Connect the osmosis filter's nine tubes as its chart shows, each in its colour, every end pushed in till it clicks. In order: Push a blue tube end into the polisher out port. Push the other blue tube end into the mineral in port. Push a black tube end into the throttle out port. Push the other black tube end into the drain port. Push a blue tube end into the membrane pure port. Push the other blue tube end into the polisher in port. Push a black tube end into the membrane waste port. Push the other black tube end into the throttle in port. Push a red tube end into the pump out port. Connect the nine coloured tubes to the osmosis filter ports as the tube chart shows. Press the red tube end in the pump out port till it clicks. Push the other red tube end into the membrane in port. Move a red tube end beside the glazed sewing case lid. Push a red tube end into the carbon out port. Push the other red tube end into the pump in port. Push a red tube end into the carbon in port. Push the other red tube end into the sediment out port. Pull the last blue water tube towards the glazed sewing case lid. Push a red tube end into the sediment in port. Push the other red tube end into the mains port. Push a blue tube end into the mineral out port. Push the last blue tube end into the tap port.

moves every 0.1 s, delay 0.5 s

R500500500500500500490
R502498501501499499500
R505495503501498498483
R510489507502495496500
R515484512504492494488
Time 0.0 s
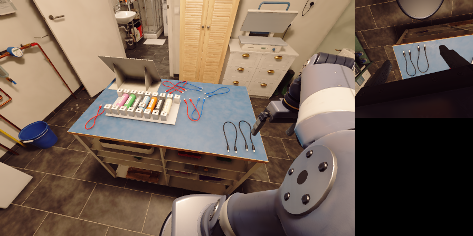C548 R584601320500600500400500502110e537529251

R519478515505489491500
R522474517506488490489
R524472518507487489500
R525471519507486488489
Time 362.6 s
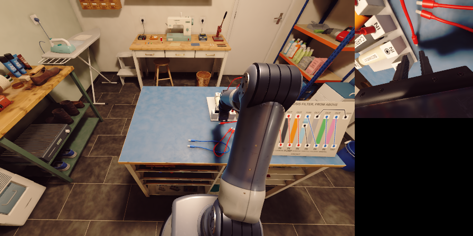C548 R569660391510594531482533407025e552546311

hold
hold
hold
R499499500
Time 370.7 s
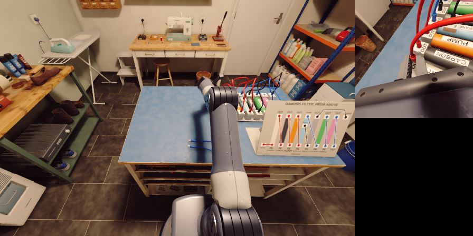C548 R578650448565557550561499421012e542582341

R500500499
R501502499
R501504499499500499500
R501505499
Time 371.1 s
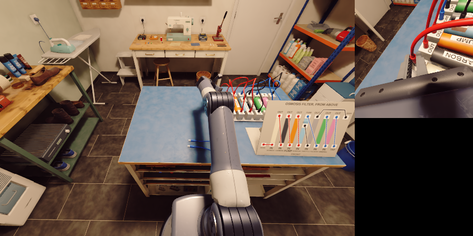C548 R578652453565557550562499421012e542588344

R500505499
R500506498
R501508498
R501508498
R501508498
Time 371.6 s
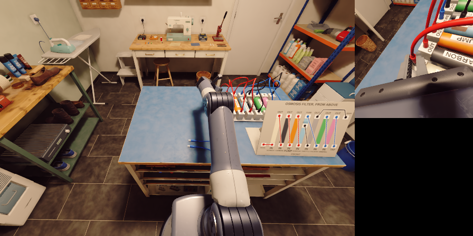C548 R578653453565557550562499421012e542589344

R501509498
R501511498499500501500
R501513498
R501515498
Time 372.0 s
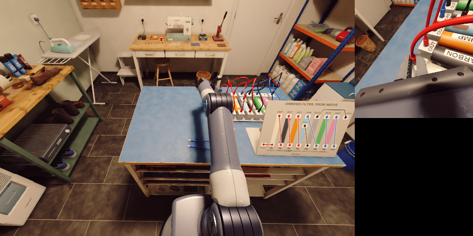C548 R578655453566556550562499421012e542590345

R501513498
R501516498
R501518498
R501500500500500500500
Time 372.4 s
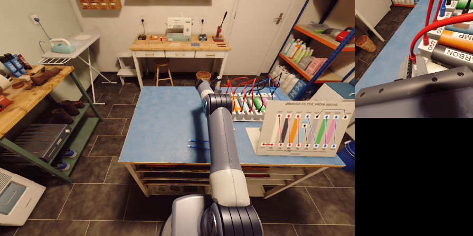C548 R578656453566555551562499421012e542591345

R501501499498500501500
hold
hold
hold
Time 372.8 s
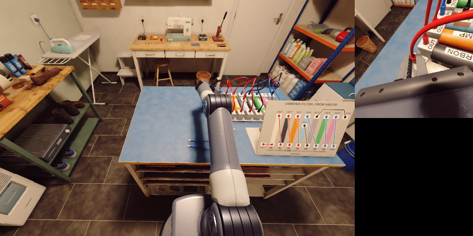C548 R578657454566555551562499421012e542592346

hold
R500499499500500500500
hold
hold
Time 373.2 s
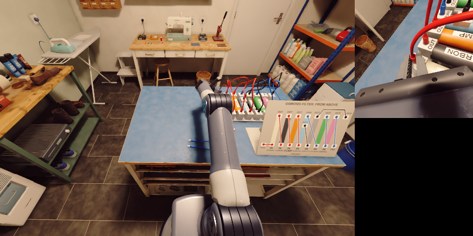C548 R578656453566556551562499421012e542591345

hold
R501499499500500500512
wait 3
R500499499
R498498497
R495497494499500501500
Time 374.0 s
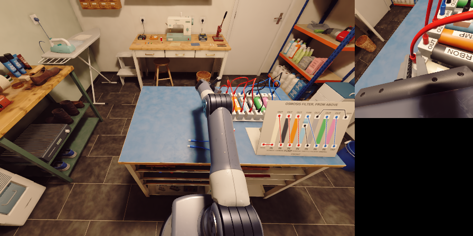C548 R578656453566556551562499421017e542591345

R490492491
R485487488
R481483484
R480481483
R482484485
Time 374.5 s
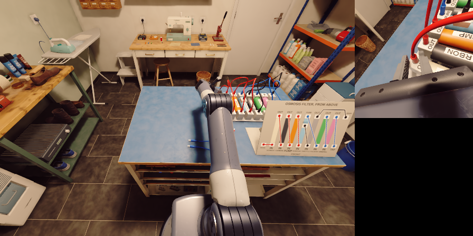C548 R578656453566556550562499421024e542590344

R487489488
R493493493
hold
hold
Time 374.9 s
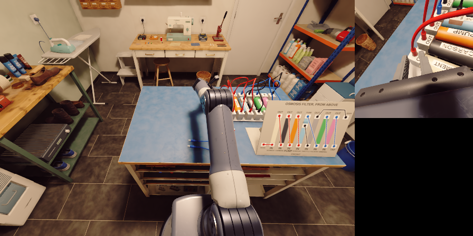C548 R572651448565557550562498421024e539582341

hold
hold
hold
R501499499
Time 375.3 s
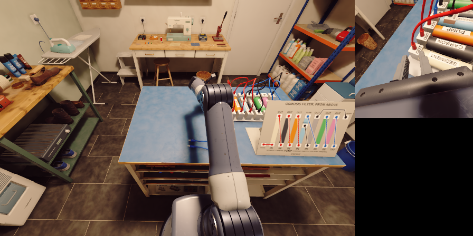C548 R566646443565557550562498421024e535575338

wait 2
R500499498
R497497495500501502500
R492494492500502504500
R485490486500504507500
R479486479500506511500
R474483473499508514500
R471482469498509515500
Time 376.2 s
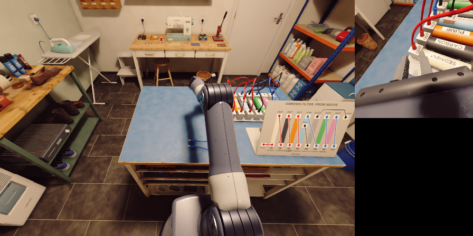C548 R566646443565557550562498421024e535575337

R472483467498509516500
R474484465499509516500
R476486463499510516500
R477488461498510517500
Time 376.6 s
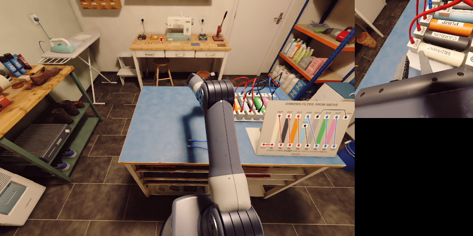C548 R560642437562563546557505418024e534569333

R480490460498510517500
R484491458499509516500
R487493455499509516500
R490495453498510516497
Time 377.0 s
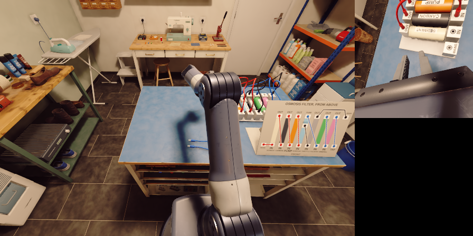C548 R548635423551577537543515411024e532557324

R494498452498510517500
R497501452498509517500
R501504452498509516500
R505507453498509516500
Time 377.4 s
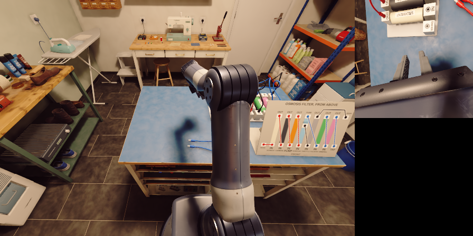C548 R539630406536588530525521406024e533546312

R509511455498510516500
R511513458498510516500
R514516461498509516500
R517518462498509516500
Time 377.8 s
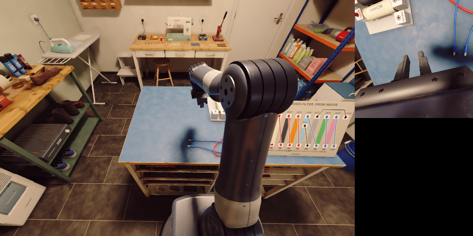C548 R535630386517596524506523403021e537537296

R520521464498509516500
R521523466499509516500
R522525468499509515500
R523528470499509514500
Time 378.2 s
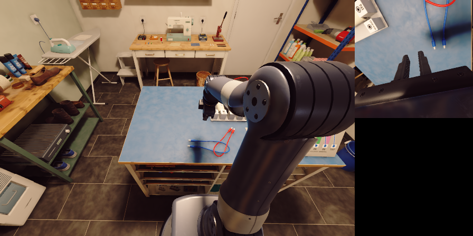C548 R538634367497598521486520403021e542532283

R522531474499508513500
R518531478499507511500
R513529483499505508500
R509525489500503506500
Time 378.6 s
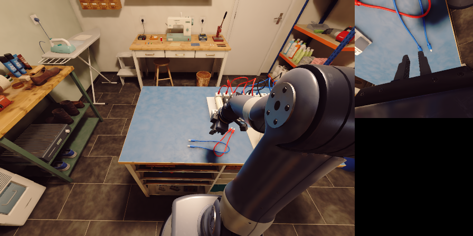C548 R547643351476595520469513406021e547531278

R506519493500502503500
R503512496
hold
R500501500
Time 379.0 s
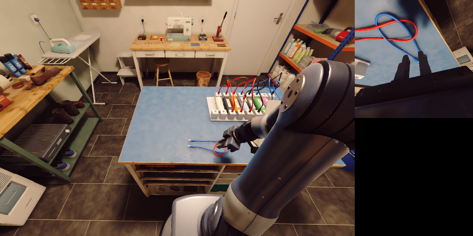C548 R555656340461589523455504411021e556534284

R500500500
hold
hold
hold
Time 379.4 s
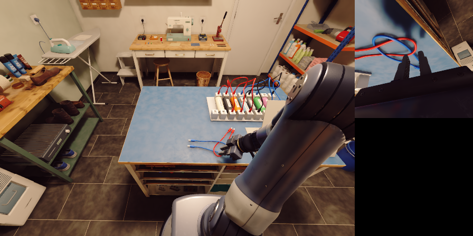C548 R558664336456587525452501412021e564537291

R500500500
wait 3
R498504498500500501500
R496509496
R497514495499501501500
R497516495
R499514497500500500500
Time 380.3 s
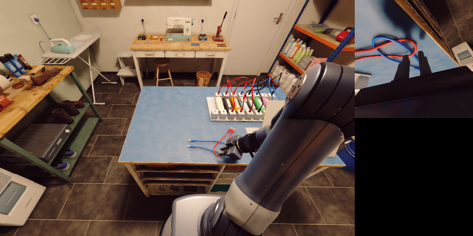C548 R558665337457587524452501412021e564538291

R499509499
R500504500
hold
hold
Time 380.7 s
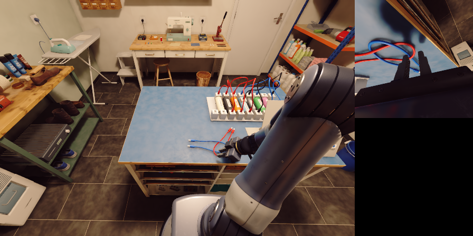C548 R557668335456586524452500412021e566539294

hold
R500501499
R500502499
R501503499
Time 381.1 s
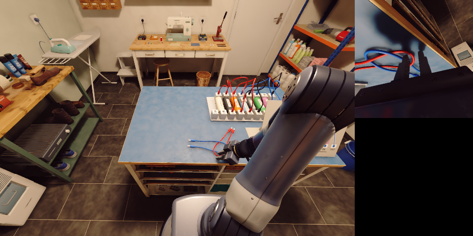C548 R557673335456586524452500412021e568542298

R501503499
R500500500
hold
R500500499
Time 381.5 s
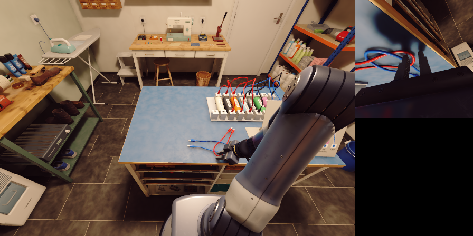C548 R557673335456586524452500412021e568542298

hold
hold
hold
R500500500500499499478
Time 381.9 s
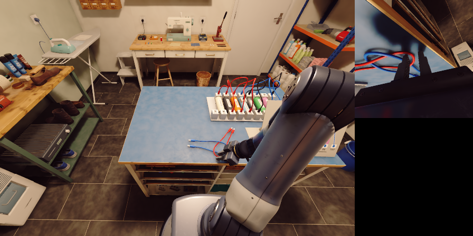C548 R557673335456586524452500412021e569542298

hold
hold
R500500499
hold
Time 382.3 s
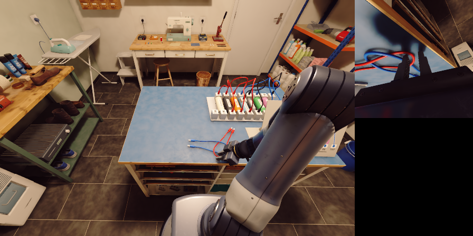C548 R557673334456586524452500412021e569542298

hold
hold
hold
R500498499500500500510
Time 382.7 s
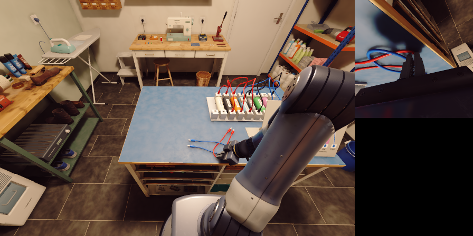C548 R557673335456587524453500412003e568542298

R500495499500500499509
R498493500498500496500
R496492501495500492508
R494492501493500489500
R493493501493500488504
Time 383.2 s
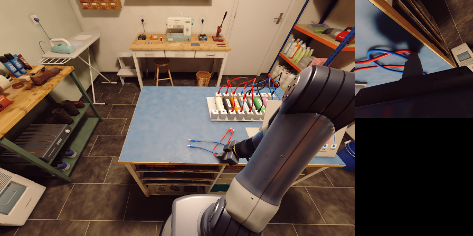C548 R557673334456587524453500412000e568542298

R495494501494500489500
R497495501496500492500
R498497501498500496500
hold
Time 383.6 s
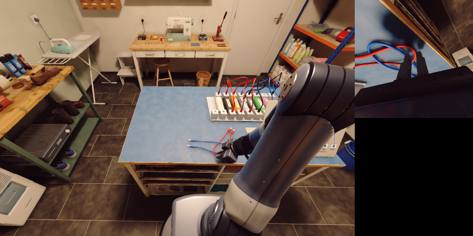C548 R556670335464591519453500412014e563539295

hold
hold
R502503499
R503506499500500500497
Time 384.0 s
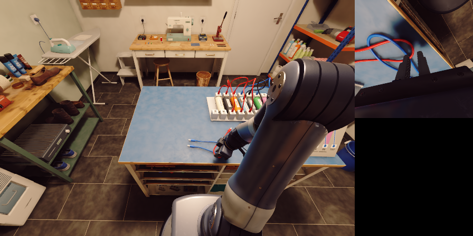C548 R554668335477597512453500412018e555536292

R503508499
R502509499
R501508499
R501505500
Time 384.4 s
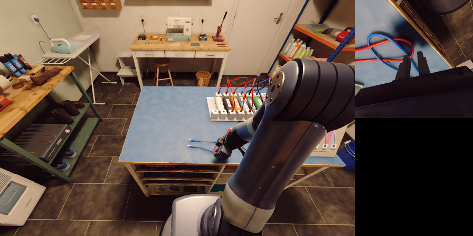C548 R554668335478597512453500412018e554536292

R500502500
hold
hold
hold
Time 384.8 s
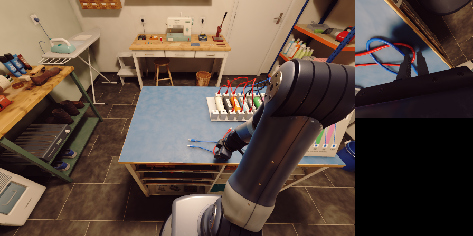C548 R555672335477597512453500412015e556537295

R500501500
R500502499
R500503499
R500503500
R500503500
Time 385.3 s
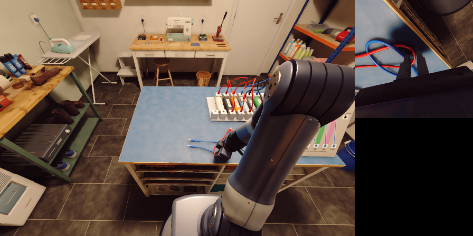C548 R555673335478597512453500412015e557538296

R500503500
R500503499
R500503500
R500500500
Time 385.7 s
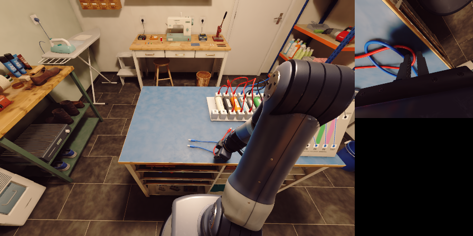C548 R555674335478597512453500412015e557539297

hold
hold
hold
hold
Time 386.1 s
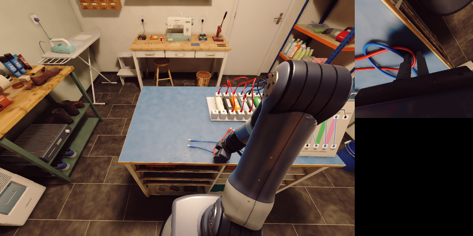C548 R555675335478597512453500412015e557539299

hold
R500499499500500500485
hold
hold
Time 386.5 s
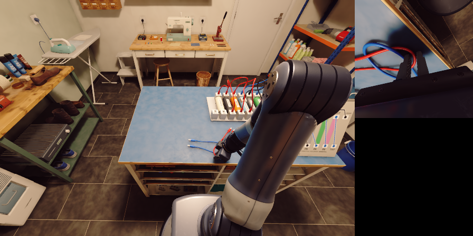C548 R554675335478597512453500412015e557539299

hold
hold
hold
hold
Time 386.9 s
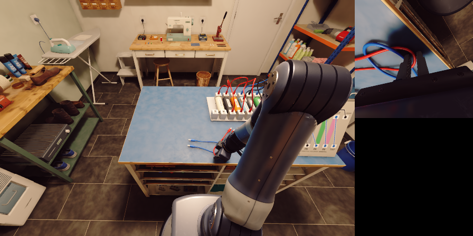C548 R554675335478597512453500412012e557539298

R500497501
R500494502
R501488504
R501483507
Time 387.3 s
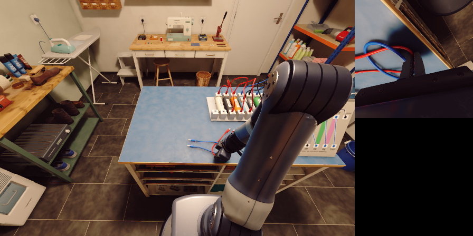C548 R554675335478597512453500412005e557539298

R500479509
R500476510
R500473512
R499470513
R498465514
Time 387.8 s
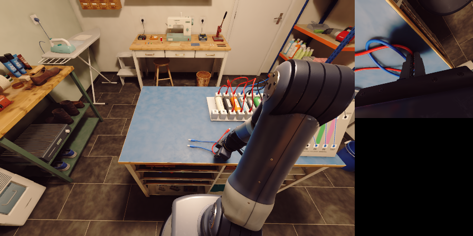C548 R555672336478597512453500412005e556538296

R497462514
R497460516
R496461516
R496460516
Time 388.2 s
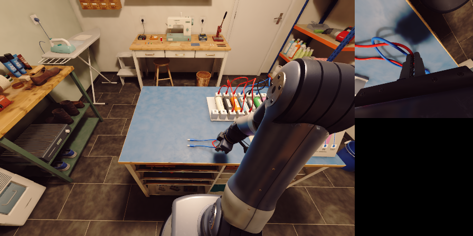C548 R555662341478597512453500412005e553535289

R497460515
R497459514
R496459512
R495457509
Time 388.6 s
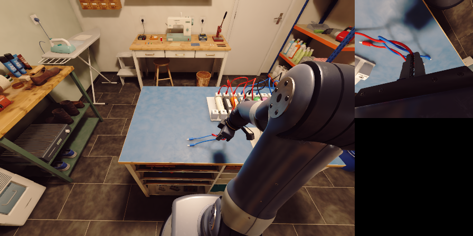C548 R553646348478597512453500412005e549532281

R495457506
R495457505
R495458504
R495457504
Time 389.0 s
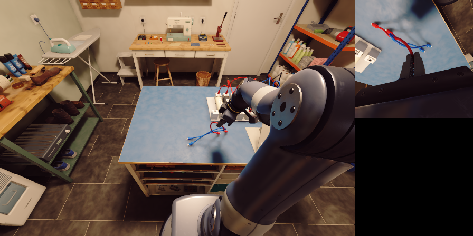C548 R552628354478597512453500412005e547530275

R495456504
R495457504
R495458504500500500500
R496463503
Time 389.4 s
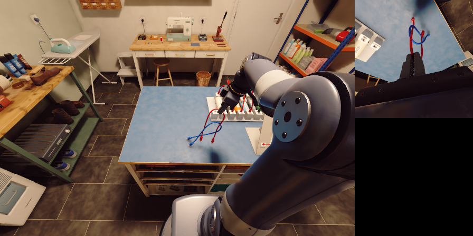C548 R549609358478597512453500412005e545530271

R496468502
R497477502
R499486501
R500493500
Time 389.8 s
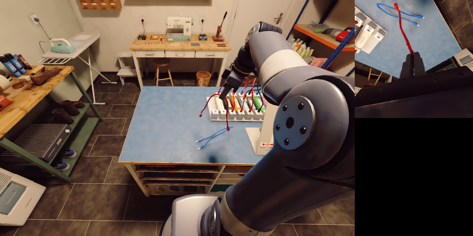C548 R547590360478597512453500412005e544529270

hold
hold
hold
hold
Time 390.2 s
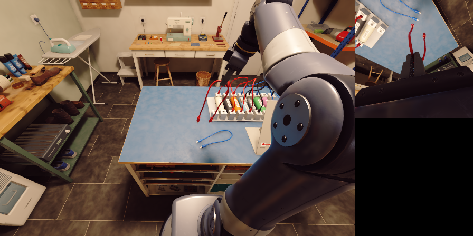C548 R545577361478597512453500412005e544530271

hold
hold
hold
hold
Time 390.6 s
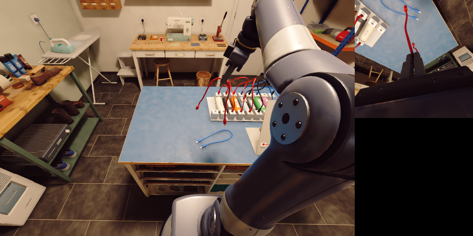C548 R545575361478597512453500412005e544530271

hold
hold
hold
hold
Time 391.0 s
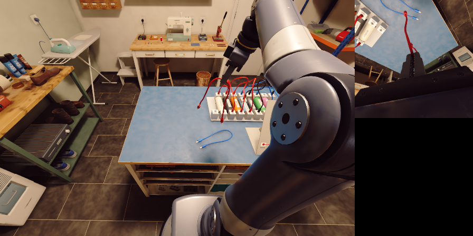C548 R545575361478597512453500412005e544530271

hold
hold
hold
hold
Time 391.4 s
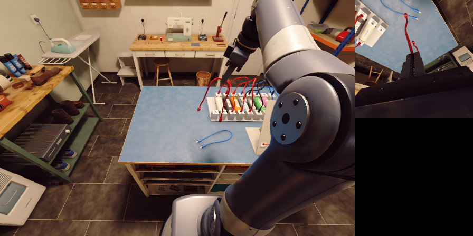C548 R545575361478597512453500412005e544530271

hold
hold
hold
hold
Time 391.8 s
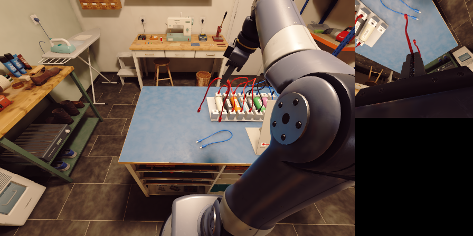C548 R545575361478597512453500412005e544530271

hold
hold
hold
hold
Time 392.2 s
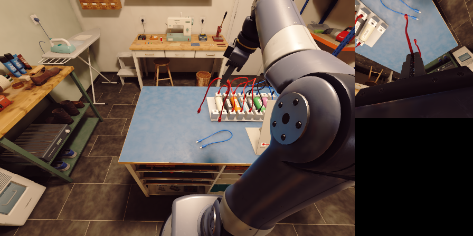C548 R545575361478597512453500412005e544530271

R498501504500501500500
R494502509500503500500
R489506517500507500500
R485511524500510500500
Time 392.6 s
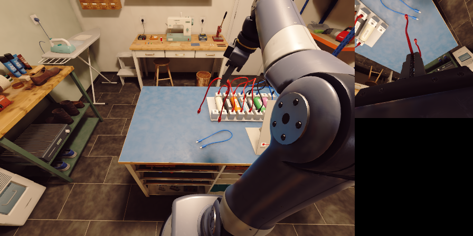C548 R545575361478597512453500412005e544530271

R481519528500513500500
R479527530501515501500
R481534527501515501500
R483540525501515500500
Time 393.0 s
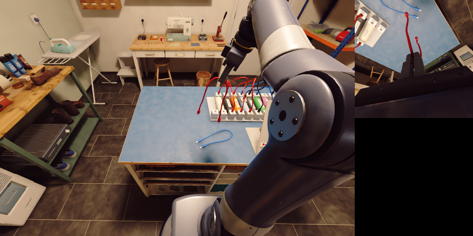C548 R543576364478597513450500413005e544530273

R484542523501515500500
R483542521501515500500
R480539522500514501500
R477537524500514500500
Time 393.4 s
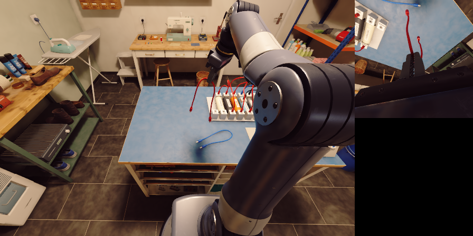C548 R535586377481597517434500425005e543531281

R472531526501514500500
R468526526501515500500
R465521527501514501500
R464520528501514501500
